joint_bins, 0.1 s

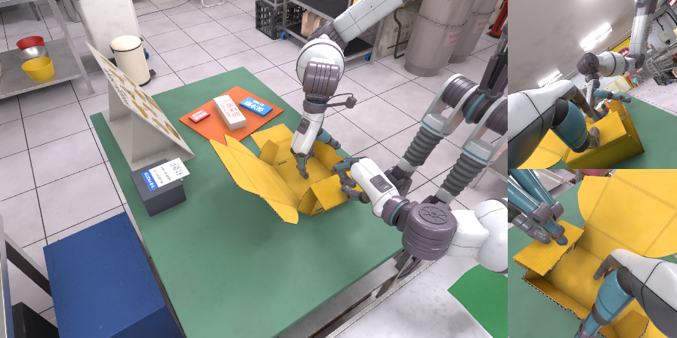R joints 40 35 -43 111 43 -89 50, 561 -90 42, -39 16 -91, 92 7 -38, 82, tips 20 -20 150, 21 110 155, 8 55 89. L joints 47 43 -52 92 131 -52 -85, 599 41 107, 2 -66 -75, -1 75 -66, 13, tips 23 -38 147, 22 -88 155, 9 -54 93. Torso joints 553. Base. Camera 1068 397 731, -35 -60 -72, -86 52 -1

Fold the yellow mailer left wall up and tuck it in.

128 128 128 128 128 128 128 143 128 128 128 128 128 128 128 128 128 128 128 128 128 128 128 128 96 128 128 128 128 128 128 128 128 128 128 128 128 128
